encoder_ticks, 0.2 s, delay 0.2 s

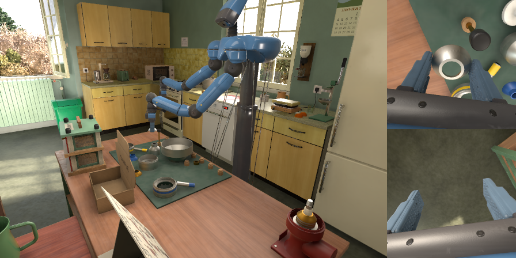R joints 51 50 50 0 -100 -51, 469 -698 944, 0 0 -100, 0 100 0, 94. L joints -24 32 76 0 -108 24, 573 -9 912, 1 -1 -100, 1 100 -1, 59. Torso joints 693. Base. Camera 525 1527 1453, -15 -93 -34, -99 15 2
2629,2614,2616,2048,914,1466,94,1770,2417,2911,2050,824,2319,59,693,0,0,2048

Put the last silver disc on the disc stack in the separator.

2629,2611,2623,2048,910,1467,94,1818,2317,3162,2047,751,2313,50,693,0,0,2048
